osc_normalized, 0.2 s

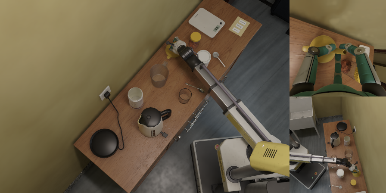R 831 372 98, 72 13 -68, 42 -86 29, 15, tips 0 -15 146, 12 7 146, -15 9 146. Camera -104 641 1721, 34 -2 -94, -10 -99 -2

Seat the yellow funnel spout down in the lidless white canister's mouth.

[0.000, 0.000, 0.000, 0.000, 0.000, 0.000, 1.00, 0.000, 0.000, 0.000, 0.006, 0.006, 0.005, -0.011, -0.003, 0.006]
